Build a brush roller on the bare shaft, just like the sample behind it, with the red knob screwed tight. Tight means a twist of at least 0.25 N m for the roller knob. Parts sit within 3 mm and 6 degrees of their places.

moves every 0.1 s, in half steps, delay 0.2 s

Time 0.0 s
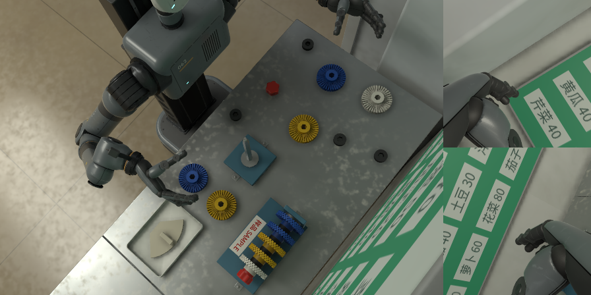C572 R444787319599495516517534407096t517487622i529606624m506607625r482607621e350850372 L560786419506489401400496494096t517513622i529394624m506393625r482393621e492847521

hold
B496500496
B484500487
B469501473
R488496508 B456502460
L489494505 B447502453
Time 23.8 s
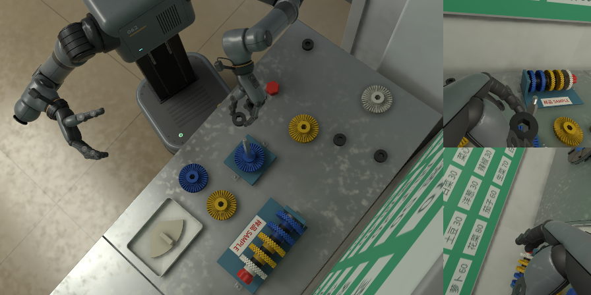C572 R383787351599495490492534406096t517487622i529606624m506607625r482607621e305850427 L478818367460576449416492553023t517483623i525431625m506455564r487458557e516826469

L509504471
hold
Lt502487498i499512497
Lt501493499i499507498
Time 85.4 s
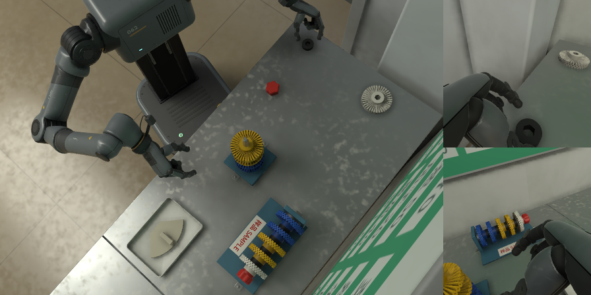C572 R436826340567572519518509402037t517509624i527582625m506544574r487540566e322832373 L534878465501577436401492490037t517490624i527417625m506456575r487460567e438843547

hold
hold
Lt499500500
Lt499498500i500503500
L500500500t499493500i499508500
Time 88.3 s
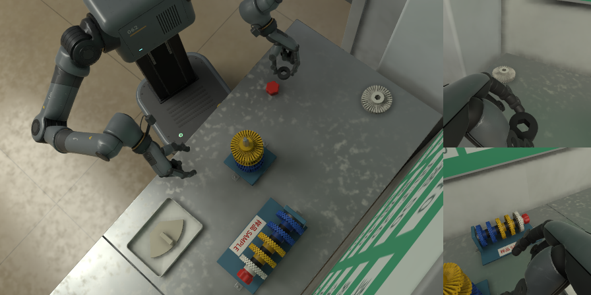C572 R436826340567572519518509402037t517509624i527582625m506544574r487540566e322832373 L509841415492576436400492502023t517483624i526431625m506455563r486457556e507799533

L483474461t502483497i499516495e528462447
L486476464498502499500t502482497i499517495e527530457
L485478463498504499500t502485497i499514496e529570454
L478472452498506499500t502492499i499508498m500500499e530584436
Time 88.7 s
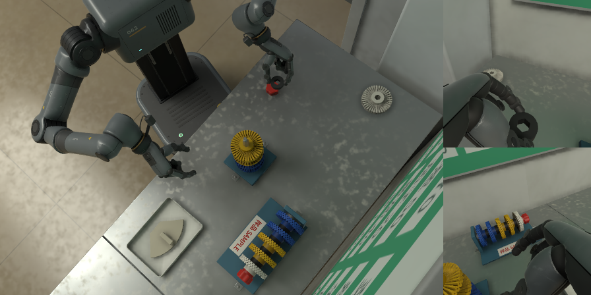C572 R436826340567572519518509402037t517509624i527582625m506544574r487540566e322832373 L505835406491577437400492504023t517482624i525431625m506455564r486457556e515791520

L466462433499506502500e533584401
L459452416499506502500
L456448411498506499500t502490499i499509498
L454450409498508499500t502488498i499511497
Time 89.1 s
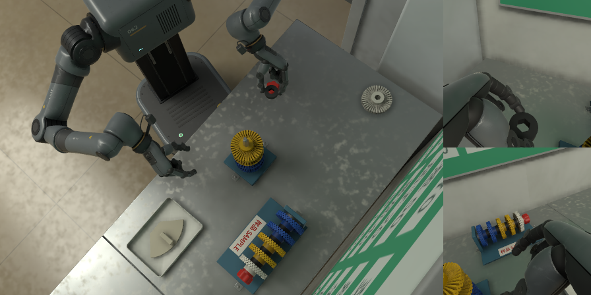C572 R436826340567572519518509402037t517509624i527582625m506544574r487540566e322832373 L498827393488577437401491508024t517483624i526431625m506455563r486457556e522807501

L454454410500508500500t502486498i499512497
L454462410500506500500t502485497i499514496
L453476408498506499500t502483497i499515496
L456488414497506500500t502482496i498517495
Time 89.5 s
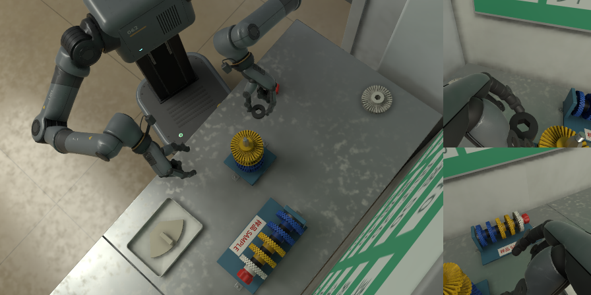C572 R436826340567572519518509402037t517509624i527582625m506544574r487540566e322832373 L488818373485577438401491513023t517483624i526431625m506455563r486457556e522810472

L467500434t503482497e480488438
L480504459497502500500e489484467
L493502483
Lt503485497i499515496
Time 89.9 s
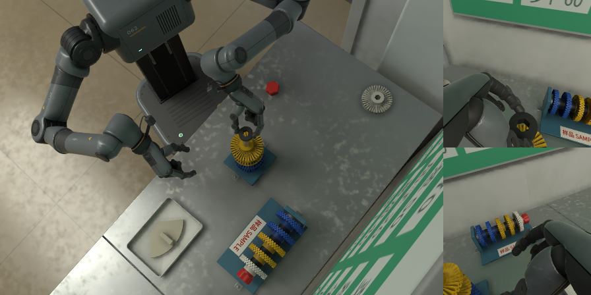C572 R436826340567572519518509402037t517509624i527582625m506544574r487540566e322831373 L480817357484577438402492516023t517482623i526431625m506455563r486457556e517807457

L502500501500500500500t502490499i499510498
Lt502492499i499508498
L500500500500502500500
L502504501500504500500m500500501
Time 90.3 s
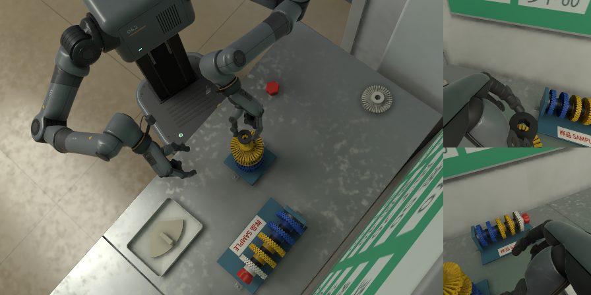C572 R436826340567572519518509402037t517509624i527582625m506544574r487540566e322831373 L481817357484577438402492516023t517483624i526431625m506455563r486457556e517807457

L502508501500504500500
L502510501
L500512500
L500512500
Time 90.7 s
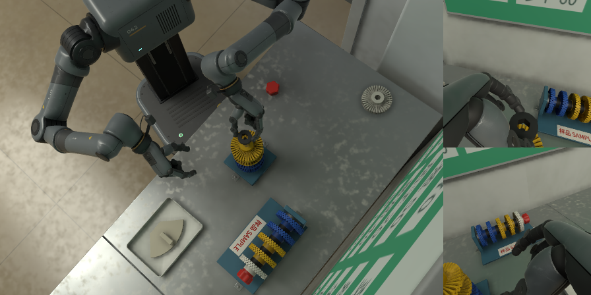C572 R436826340567572519518509402037t517509624i527582625m506544574r487540566e322831373 L481819358482577438402492518023t517483624i526431625m506455564r486457556e518808458

L499510502
L500510503
L502512501
L500512500
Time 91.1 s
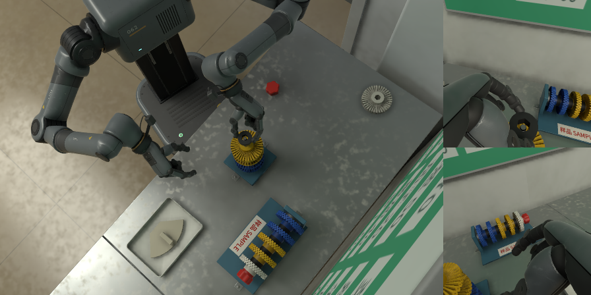C572 R436826340567572519518509402037t517509624i527582625m506544574r487540566e322831373 L481821358482577438402492518023t517483624i526431625m506455564r486457556e518809459

L500510500
L500510500
L500512500
L499512502
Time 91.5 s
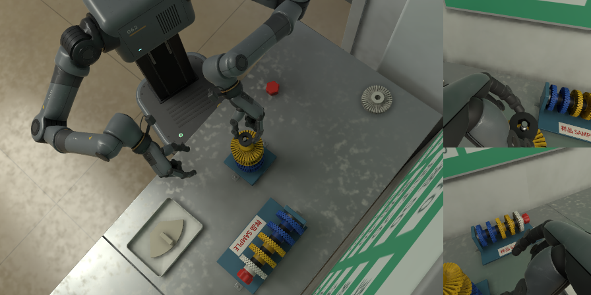C572 R436826340567572519518509402037t517509624i527582625m506544574r487540566e322831373 L481824358482577438402492518023t517483624i526431625m506455564r486457556e518809459

L499510502
L500508500
hold
hold
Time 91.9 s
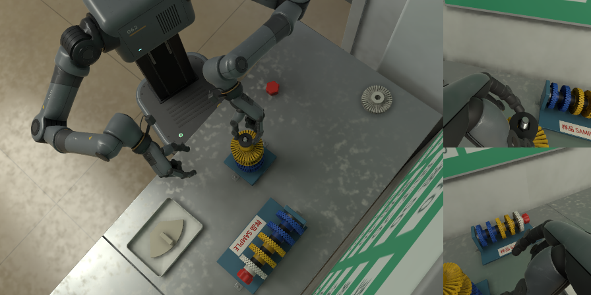C572 R436826340567572519518509402037t517509624i527582625m506544574r487540566e322831373 L481826358482577438402492518023t517483624i526431625m506455564r486457556e518810460

L500502500
L500520500
L500538500
L500536500
L500522500
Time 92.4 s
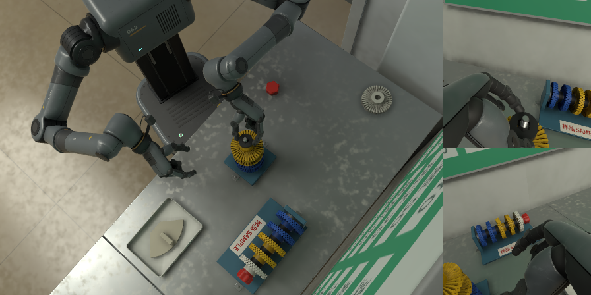C572 R436826340567572519518509402037t517509624i527582625m506544574r487540566e322831373 L481829357482577438402492518023t517483624i526431625m506455564r486457556e518812461

L499510502
hold
hold
hold
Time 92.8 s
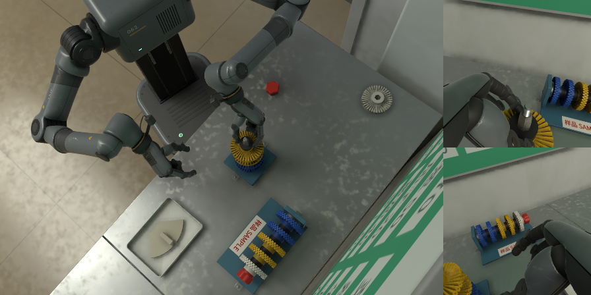C572 R436826340567572519518509402037t517509624i527582625m506544574r487540566e322831373 L481833358482577438402492518024t518483624i526431625m506455564r486457556e518813461

L500504500t500496499i499504499
L500506500t499500500i500500501
L497504500t500501500i500499500
L497498500t500502500i500499500
L497488503t500502500i500498499
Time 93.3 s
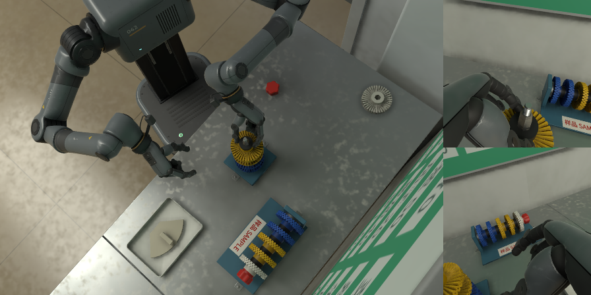C572 R436826340567572519518509402037t517509624i527582625m506544574r487540566e322831373 L480834358482577438402492518025t518484623i526429626m506455564r486457556e518813461

L499476510t500503500i500498500
L508464533t500507500i501489500m500501504r500501504
L521458561i501488500m500500506r500502506e519484551
L543470575499496502500t500503500i501492500m500500506r500502508
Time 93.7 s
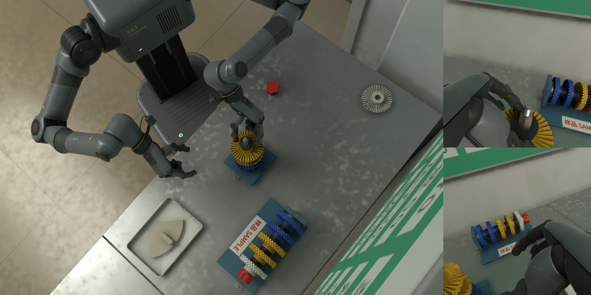C572 R436826340567572519518510402037t517509624i527582625m506544574r487540566e322831373 L480830359482577438402492518029t518486623i526426625m506455564r486458556e519811463

L563490577499490502500t499500500i500498500m500500506
L580510567498488499500i500501500m500501505r500500504
L590526555498488499500
L592536546499488502500m500500502
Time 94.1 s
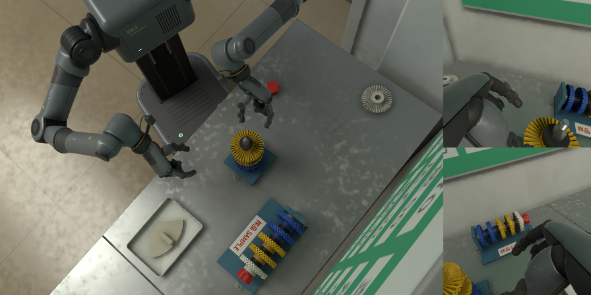C572 R436826340567572519518509402037t517509624i527582625m506544574r487540566e322832373 L494826376486576436401492513038t517490623i527417625m506456573r487460565e523807483

L594538542499486502500r500500501
L594540542498486499500
L592540541498488499500
L591538539500488500500
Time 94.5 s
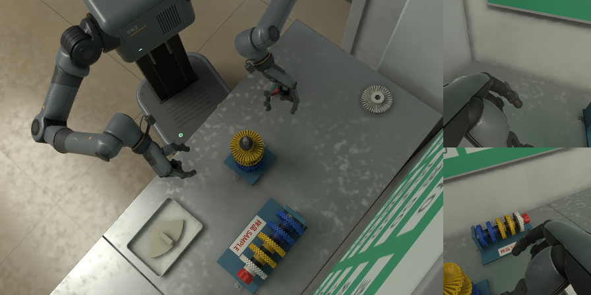C572 R436826340567572519518510402037t517509624i527582625m506544574r487540566e322832373 L514834386492575434400492503037t517490623i527417625m506456575r487460566e522802502

L592540541499486502500
L591540542497486500500
L591538542498488499500
L592538541498488499500
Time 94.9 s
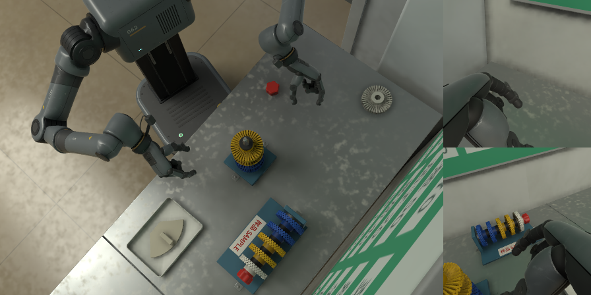C572 R436826340567572519518510402037t517509624i527582625m506544574r487540566e322832373 L535843395498574433401492494037t517490623i527417625m506456575r487460567e519795513

L592540541497486500500
L592540541499486502500
L592538541500486500500
L591538542498488499500
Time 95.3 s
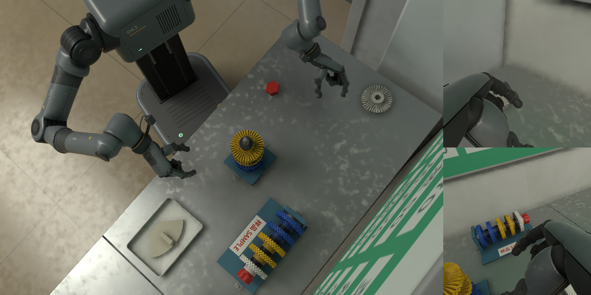C572 R436826340567572519518509402037t517509624i527582625m506544574r487540566e322832373 L555851403504573432402491485037t517490623i527417625m506456575r487460567e517792517

L591540542497488500500
L591538539497486500500
L588538539498486499500
L570530532498490499500
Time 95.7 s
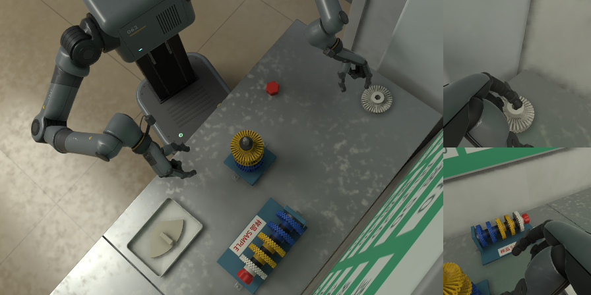C572 R436826340567572519518509402037t517509624i527582625m506544574r487540566e322832373 L573859411510572431403491477037t517490623i527417625m506456575r487460567e517795518

L550520522500492500500
L525510511
hold
L500500500
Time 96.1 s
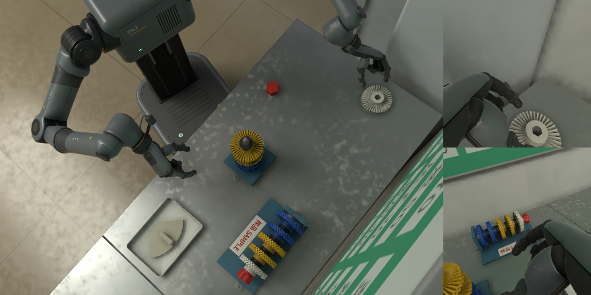C572 R436826340567572519518509402037t517509624i527582625m506544574r487540566e322832373 L587865417514572432405490470037t517490623i527417625m506456575r487460567e517799517

hold
L501500498
L503508484
L508520467500502500500
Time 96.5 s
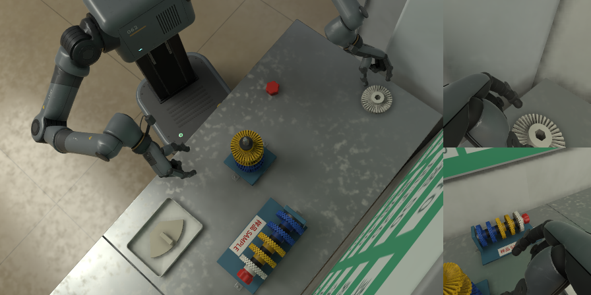C572 R436826340567572519518509402037t517509624i527582625m506544574r487540566e322832373 L587865417515572432405491470037t517490623i527417625m506456575r487460567e517799517

L510538455498504499500
L510548458
L507542474500502500500
L502524491
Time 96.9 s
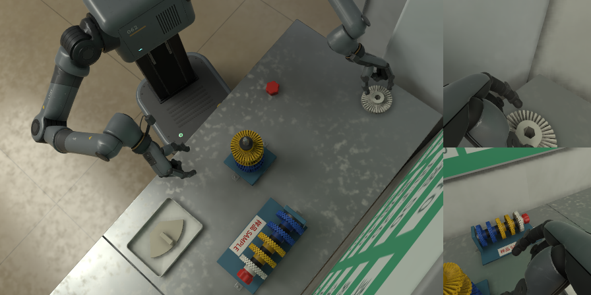C572 R436826340567572519518510402037t517509624i527582625m506544574r487540566e322832373 L589873408513571431404491472037t517490623i527417625m506456575r487460567e519809510

R499500502498500499500 L500510500
hold
hold
hold
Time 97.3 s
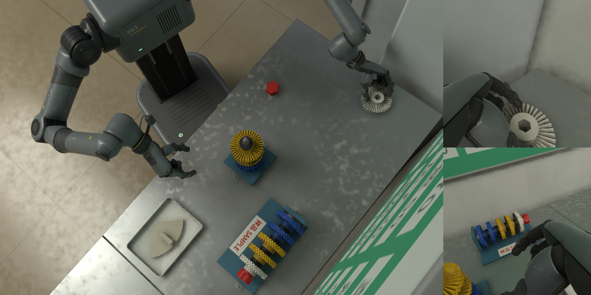C572 R436826340567572519518509402037t517509624i527582625m506544574r487540566e321832373 L589876408513572431404491472037t517490623i527417625m506456575r487460567e519812508

L498502499t500495500i499505500
L500502497t500490500i499511500
Lt500489500i499512500
Lt500490500i499512500
Lt499495500i499506500
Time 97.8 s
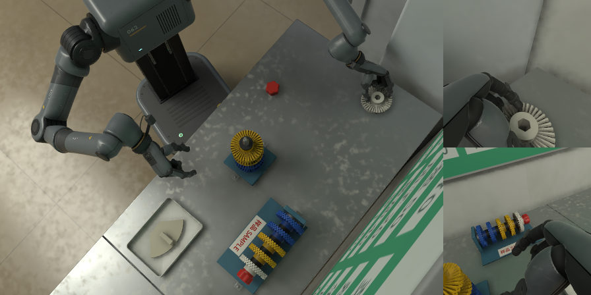C572 R436826340567572519518509402037t517509624i527582625m506544574r487540566e321832373 L589876408513571431404491472028t517485624i526424625m506456575r487460567e519812508

L500498500t500498499i500506498r500500499
L497480500t500491498i499512496m500500497r500500497
L494456498500502500500t501487498i499514496
L478430489500508500500t501492499i499507499m500500497r500500497
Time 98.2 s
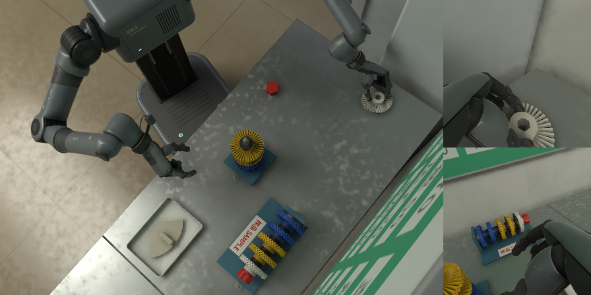C572 R436826340567572519518509402037t517509624i527582625m506544574r487540566e321832373 L589875408513572431404491472024t517483624i526429625m506456575r487460566e519811508

L455418479500516500500t503494499i500505499m500500497r500500497
L434422469500518500500t503492499i500507498m500500497r500500497
L422434464500518500500t502491499i499509498m500500497r500500497
L418444460500520500500t501489498i499511497m500500497r500500497
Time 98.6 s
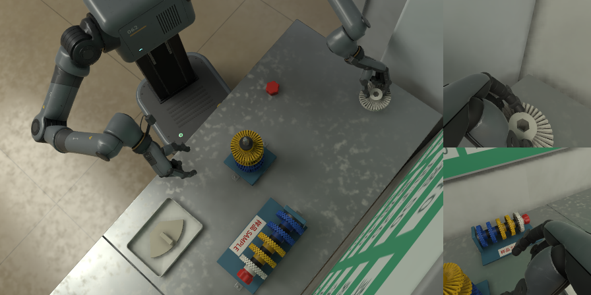C572 R436826340567572519518509402037t517509624i527582625m506544574r487540566e322832373 L580859404507571430402491481023t517482623i526430625m506456570r487460562e519802512

L416448459500520500500t502487498i499513497m500500497
L415448458500520500500t503485498i499514496m500500497r500499498
L414446459499520502500i499515496m500500497r500499498
L415446460499518502500t503483497i499517495
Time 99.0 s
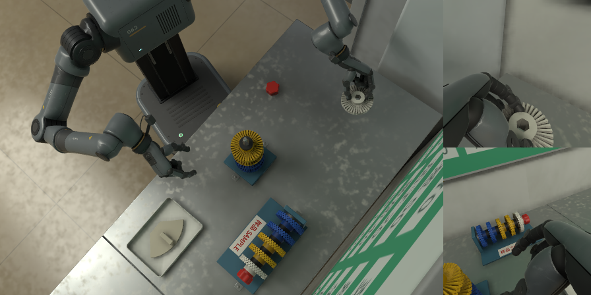C572 R436826340567572519518509402037t517509624i527582625m506544574r487540566e321832373 L561847395497572430400491495022t516482623i526430625m506456566r487459558e519797513

L416446459500518500500m500499498r500499499
L415448458502520501500
L415448458500520500500
L414448459500520500500
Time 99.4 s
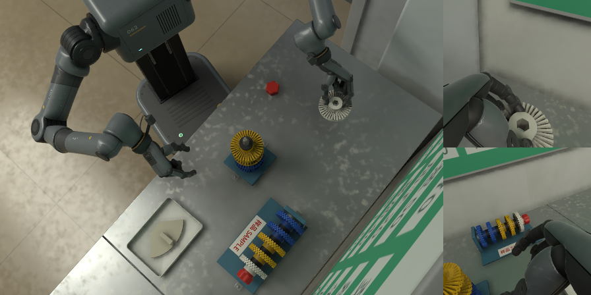C572 R436826340567572519518509402037t517509624i527582625m506544574r487540566e321832373 L545837387489572431401491507022t516481623i526430625m506455564r487458557e520796510

L415448460500520500500
L416448459500520500500
L415448458499518502500
L415450458499518502500
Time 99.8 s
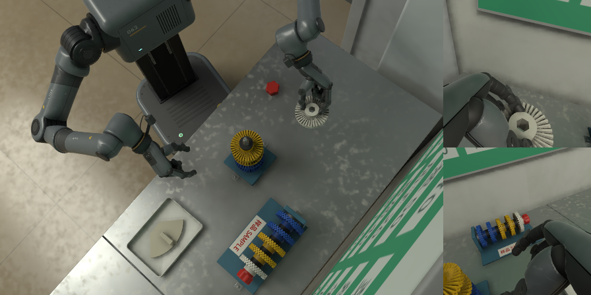C572 R436826340567572519518509402037t517509624i527582625m506544574r487540566e321832373 L523824377477572434403491524022t516481623i526430625m506455563r487458557e522798503

L412452458500520500500
L411462456500520500500
L408474454499518502500
L405486454499518502500
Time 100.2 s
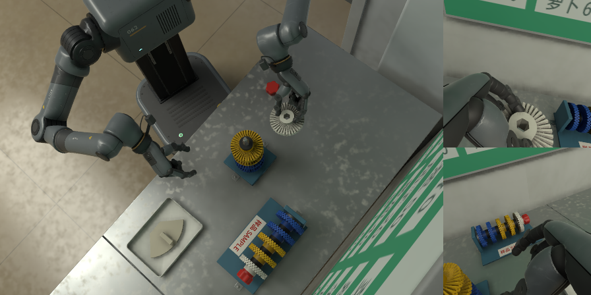C572 R436826340567572519518509402037t517509624i527582625m506544574r487540566e321832373 L504814368468572438408491537022t516481623i526430625m506455563r487458557e524800489

L411494456500518500500
L425502464500514500500e490518435
L447504475t504486498i498515497r500499499
L472504489499502502500t504491499i499510498
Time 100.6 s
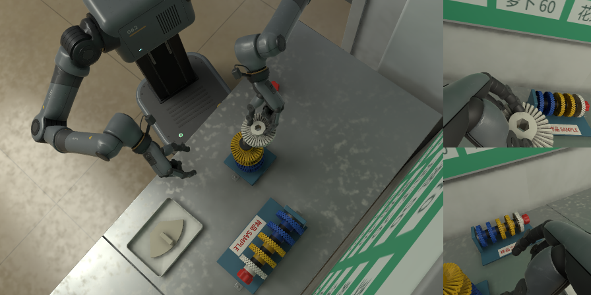C572 R436826340567572519518509402037t517509624i527582625m506544574r487540566e321832373 L486813359461572442413491548022t516481623i526430625m506455563r487458557e523803473

Lt504493499i499508498
Li499508498
Lt502492499
Lr500500501
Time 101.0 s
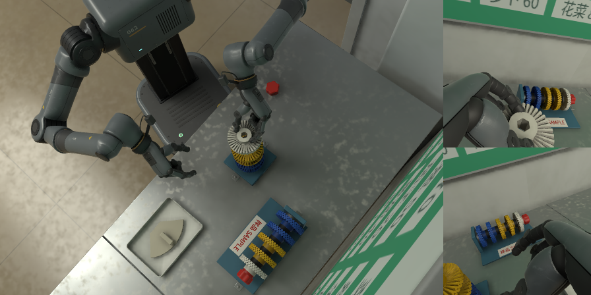C572 R436826340567572519518509402037t517509624i527582625m506544574r487540566e321832373 L481813357460571443413491549024t518483623i526430625m506455563r486457556e522804471

L500504500500498500500
L500508500500496500500
L498510499500496500500
L498512499
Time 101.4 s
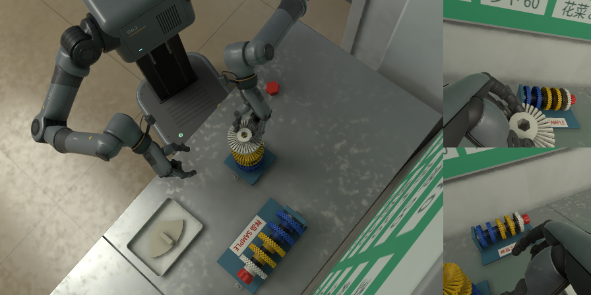C572 R436826340567572519518509402037t517509624i527582625m506544574r487540566e321832373 L481814357460571442413490548024t518483623i526430625m506455563r486457557e522805471

L500512500500498500500
L500510500
L500510500
L500510500
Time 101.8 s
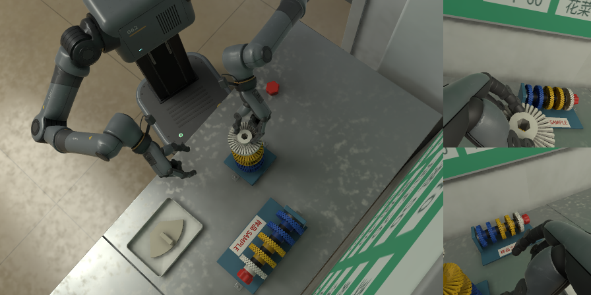C572 R436826340567572519518509402037t517509624i527582625m506544574r487540566e321832373 L481817357461571441412490546024t518483623i526430625m506455563r486457557e522806470

L499510502
L499512502t500491499
L502512501
L502512501
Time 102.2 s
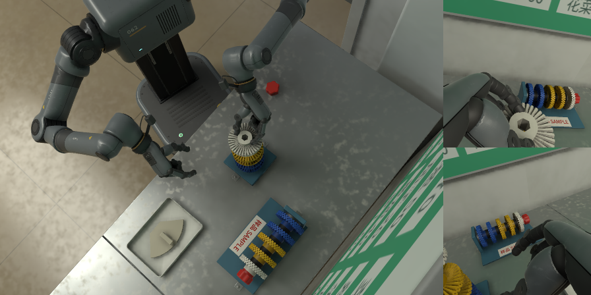C572 R436826340567572519518509402037t517509624i527582625m506544574r487540566e321832373 L481819357461571441412491546024t518483623i526430625m506455563r486457557e522806471

L500512500
L500512500
L501510498
L501506498
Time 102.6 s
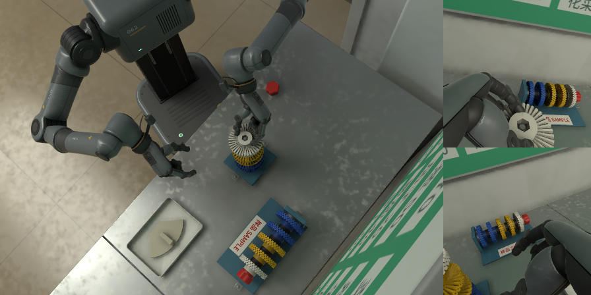C572 R436826340567572519518509402037t517509624i527582625m506544574r487540566e321832373 L481822357461571441412490546024t517483623i526430625m506455563r486457557e522807472

hold
hold
L500512500
L502522501
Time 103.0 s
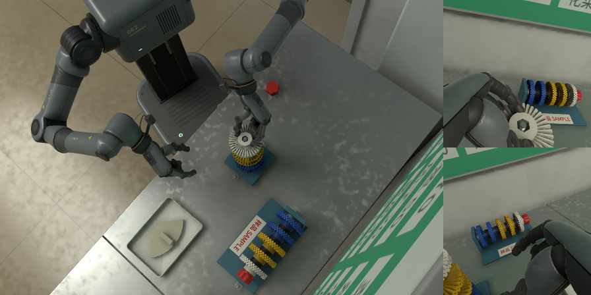C572 R436826340567572519518509402037t517509624i527582625m506544574r487540566e321832373 L481823357461571441412490546024t517483623i526430625m506455563r486457557e522808472

L502522501t502491499
L500514500
Lt501489499i499509498
Lt500487498i499511497
